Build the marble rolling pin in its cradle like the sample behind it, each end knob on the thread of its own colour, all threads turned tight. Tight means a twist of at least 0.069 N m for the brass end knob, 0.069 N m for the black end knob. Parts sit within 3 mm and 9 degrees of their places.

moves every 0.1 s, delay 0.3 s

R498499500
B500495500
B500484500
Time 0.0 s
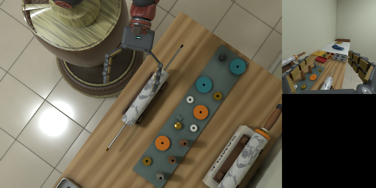C585 R489757276482513403402498518132e448659353

B499469500
B499456500
B499449500
B499450500
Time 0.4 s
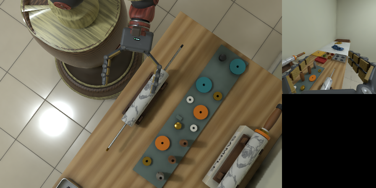C585 R487757273482512402402497518132e447659351

B498457500
B499469500
B500484500
hold
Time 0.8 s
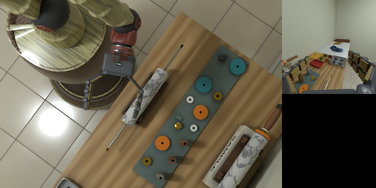C585 R473757255482513403402498518132e435659335

hold
hold
hold
hold
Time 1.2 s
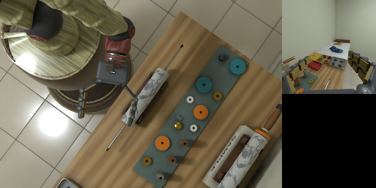C585 R471757251482513402402497518132e431659328

R498499498
hold
hold
hold
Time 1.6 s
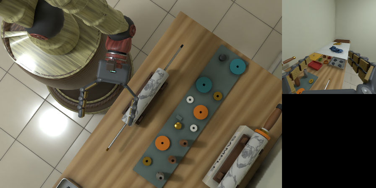C585 R470757251482513403402497518132e430659328

hold
R501500500500502498460
R506502501501504495460
R513505502502506491460
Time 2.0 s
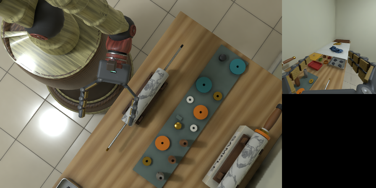C585 R471757251482513403402497518132e431659328

R518507503502509488500
R521507503502511485460
R522507503502511484460
R522507503502511484460
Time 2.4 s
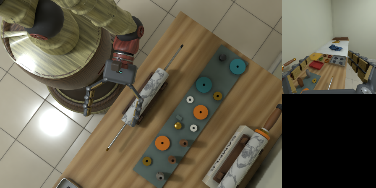C585 R475759252476516404403506525127e435659328

R521507503502511485460
R521507503503511485467
R521507503503511484500
R521507503502511484500
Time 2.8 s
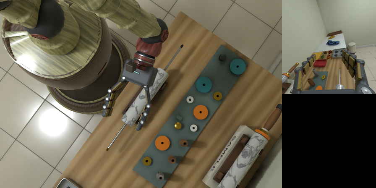C585 R485762253464525410413527542093e445662326

R521507502502511484500
R521506502503511484500
R520506502503511484500
R519506502502511484500
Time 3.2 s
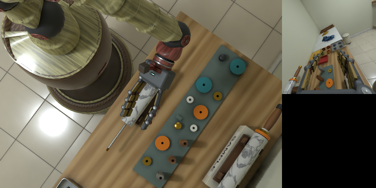C585 R495766254457536418430543556065e453664324

R520506502502511484500
R520506502502510484500
R519506502502511485500
R518507502503511485500
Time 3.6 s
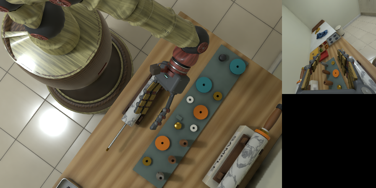C585 R504769255453549426452556568065e459666322

R519507502503511484500
R519506502502511484500
R519506502502511484500
R518506501502511484500
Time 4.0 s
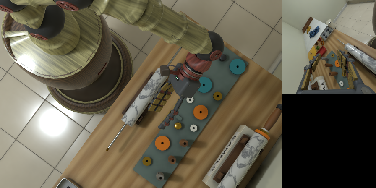C585 R513773256454562436477562576065e463667320

R517506501502511484500
R517506502503511484500
R517506503503511484500
R518506502502511484500
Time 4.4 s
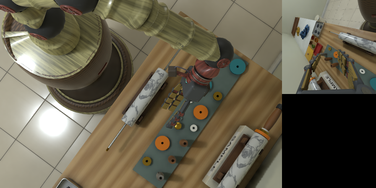C585 R522776257460573445505562578065e465668319

R517507502502511484500
R517507502502511484500
R516507502503511484500
R516507503503511484500
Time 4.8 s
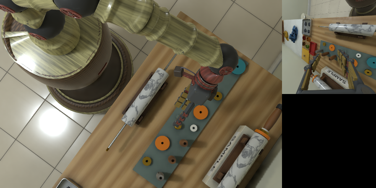C585 R530780258469583453532556577065e465668317

R516507503502511484500
R516507503502511484500
R516507503502511483500
R516508503503512483500
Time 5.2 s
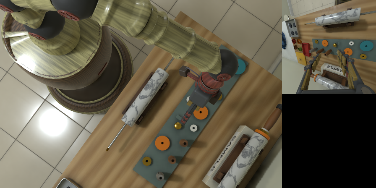C585 R538783259482590460556543571065e464668316

R515508503503512484500
R516508503502511484500
R515508503502510484500
R514507503502510486500
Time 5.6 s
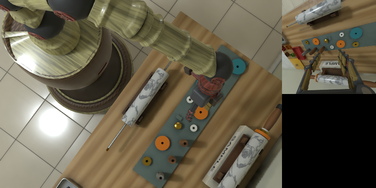C585 R545787260497593464576525560065e462669316

R511506503502509488500
R508504502501506491500
R504502501501503494500
hold
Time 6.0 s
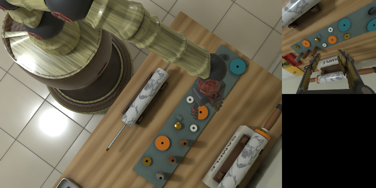C585 R552791261511593466588507547065e461670316

hold
hold
hold
hold
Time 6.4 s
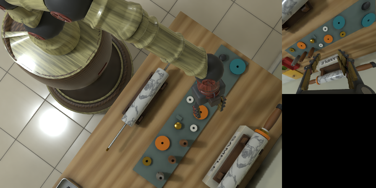C585 R554792261516593466590500544065e460671316

R497497500
hold
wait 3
R498504499
R498511499
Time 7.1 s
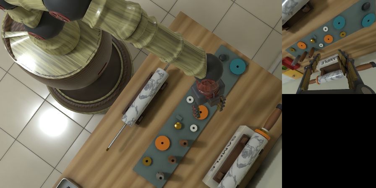C585 R554792261516593466590500544065e460671316

R498522499
R499531498
R498538498
R499538498500501499500
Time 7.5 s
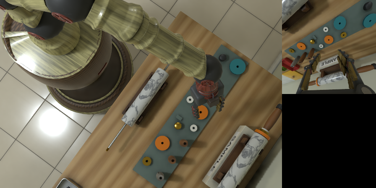C585 R554796261516593466590500544065e461672315

R498535498
R498529499
R498519499
R498511499
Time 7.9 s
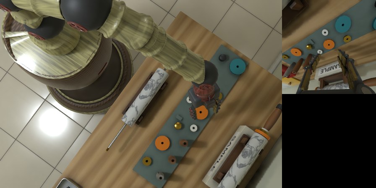C585 R554812260516593466590500543065e467678313

hold
hold
hold
R499503500
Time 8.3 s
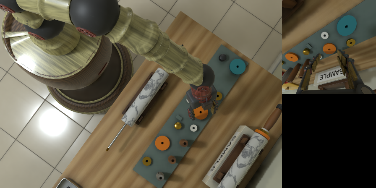C585 R553820260516593466590500543065e471683311

R499508500
R499514500
R500515500
R499512501
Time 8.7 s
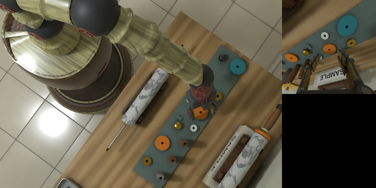C585 R553821260516593466590500543065e472684311

R499506500
hold
R498501500
hold
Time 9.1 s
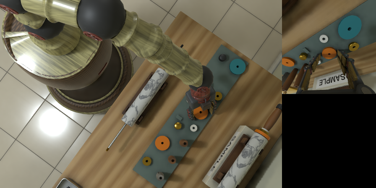C585 R554827260516593466590500543065e474688310

R498501500500500501482
hold
hold
hold
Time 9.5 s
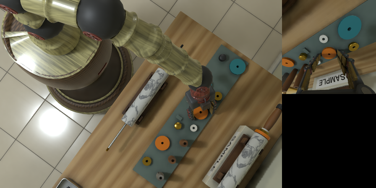C585 R554827260517593466590499543065e474688310

hold
hold
hold
R496501499499500501500
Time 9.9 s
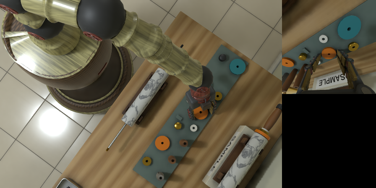C585 R554827260517593467590499543060e474688310

hold
hold
hold
hold
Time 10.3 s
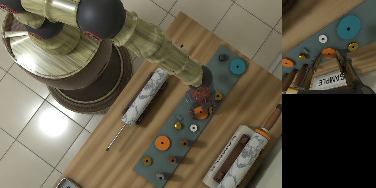C585 R554827260517593466590499543054e474688310

R497496499e500502500
R496489499e497498501
R497476499501500500500e491491501
R495467498503501499500
R487471495507504499500
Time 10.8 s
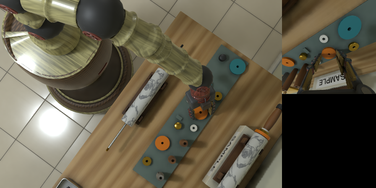C585 R554827260516593466590500543054e474688310

R480479491512506500500
R476483488515508500500
R474485487517509499500
R472487487518509499500
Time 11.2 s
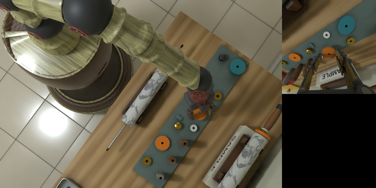C585 R550816259516595472592496540054e468681311

R471487488518509499500
R472487488517509499500
R472487488517509499500
R472488488517509499500
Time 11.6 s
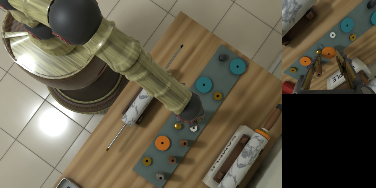C585 R540810254516599494596486526054e462675305

R472489489518509499500
R471490488517509499500
R471490488517509499500
R470492489517509499500
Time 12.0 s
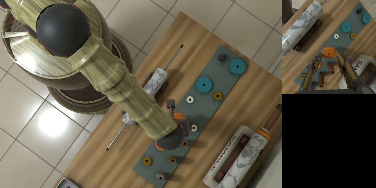C585 R528805249519597516597479509054e457674298

R470495490517508499500
R470496489517508499500
R470497490517509499500
R470499491517509499500
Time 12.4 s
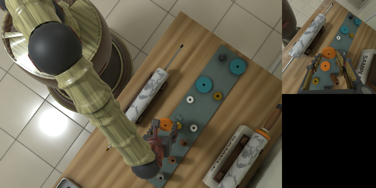C585 R516802245525590537597477490054e453675289

R470500491517508499500
R469501491517508499500
R469502491517509499500
R469502492517509499500
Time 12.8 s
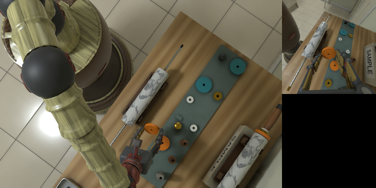C585 R503801240533577554594479472054e448679277

R469502493517508499500
R470502493517508499500
R471502493517508499500
R473502494515508499500
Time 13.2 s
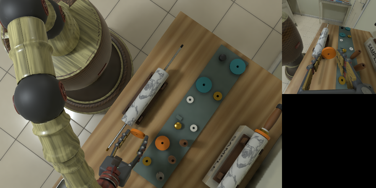C585 R490802236543561567589486456054e442687264

R477502496512507499500
R484500499509504499500
R491499500505502500500
R496499500502501500500
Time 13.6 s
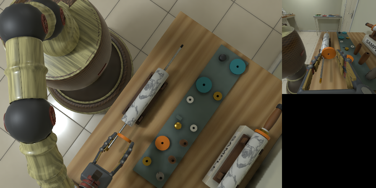C585 R478804232552543573582496443054e434696253

hold
hold
hold
hold
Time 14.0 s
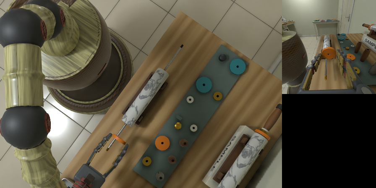C585 R475804232555537574580500440054e430700250

R500498502
R501498503
hold
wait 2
R495500497
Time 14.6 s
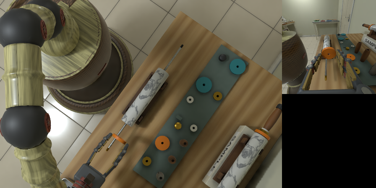C585 R475804232555538574580500441054e430700250

R490501491
R480503482
R473505475
R468507471
